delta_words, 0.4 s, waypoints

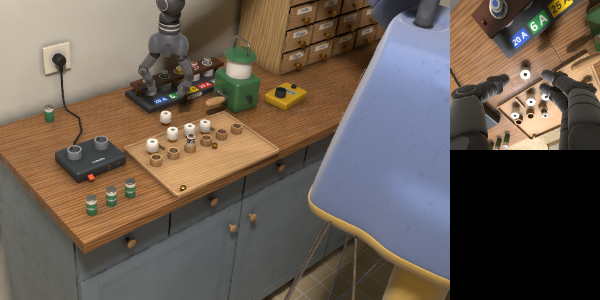R -91 840 1501, 0 100 1, 100 0 3, 62, tips 0 -43 176, 15 41 178, -15 41 178. Camera 1817, 5 57 82, 100 -9 0

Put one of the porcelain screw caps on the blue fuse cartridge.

R left 15 down 18 near 117 ccw 30 open 1t500501500
